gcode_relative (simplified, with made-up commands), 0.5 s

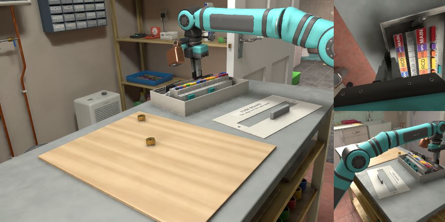R 997 -22 76, -1 -11 -99, -99 13 -1, 12. Base. Camera 235 954 377, 65 -67 -35, -73 -68 -6

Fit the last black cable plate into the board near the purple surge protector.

G91 G1 X-0.6 Y-2.7 Z-17.0 A6.1 B-1.0 C0.0 S0.2
